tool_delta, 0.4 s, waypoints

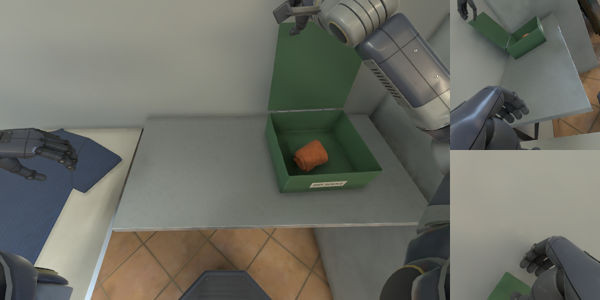R 168 181 555, -4 75 66, -5 -66 75, 38, tips 15 21 124, 21 73 125, 4 73 125, -12 74 122, -28 76 109. L -397 391 246, 13 99 5, -92 14 -38, 53, tips 15 -13 125, 21 -80 125, 4 -81 126, -12 -81 122, -28 -83 109. Base. Head 0 52. Camera 542, 0 79 62, 100 0 0

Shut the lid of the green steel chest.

R500470521499500500501t500499500i500500499m500500500r500500500l500500500 L501500500500500500501t500500500i500500500m500499500r500501500l500500500 B500500500
